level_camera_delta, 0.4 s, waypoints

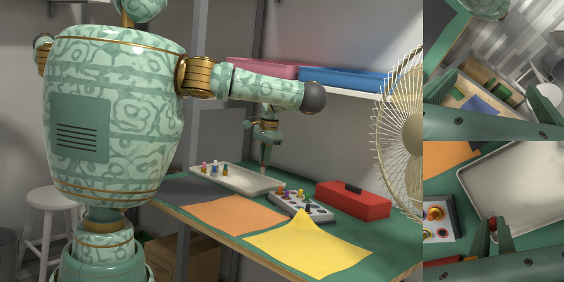R 221 410 1538, -2 100 1, -52 -2 85, 13. L -323 286 1632, 0 100 0, -95 0 33, 110. Base. Camera 519, 2 22 97, 100 -8 0

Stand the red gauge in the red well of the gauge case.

R586503410499519499487 L500500500 B500500500
